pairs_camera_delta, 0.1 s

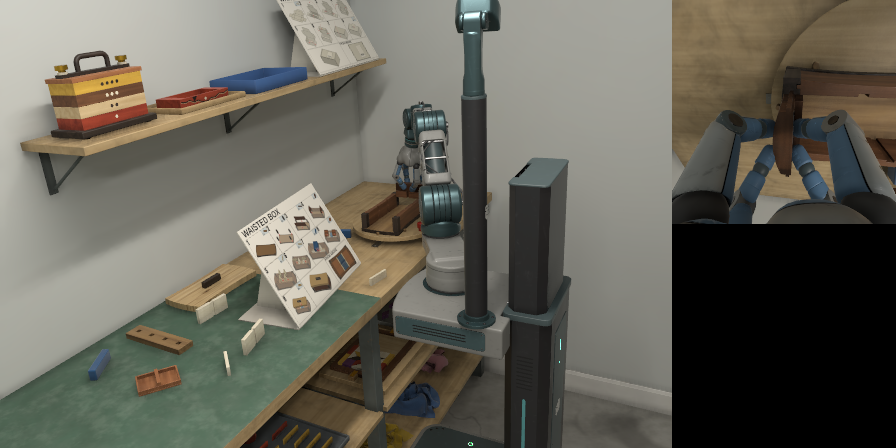R 273 -144 2276, 0 86 51, -97 13 -22, 27, tips 0 -23 156, 24 0 156, 0 23 156, -24 0 157. Base. Camera 817, -9 -93 -35

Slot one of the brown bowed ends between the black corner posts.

position x=+0 y=+5 z=+1 grip=-15 thumb thumb_x=+0 thumb_y=+28 thumb_z=-17 index index_x=-41 index_y=-1 index_z=-29 middle middle_x=+0 middle_y=-41 middle_z=-31 ring ring_x=+44 ring_y=-1 ring_z=-32 | base forward=+0 left=+0 turn_left=+0.0
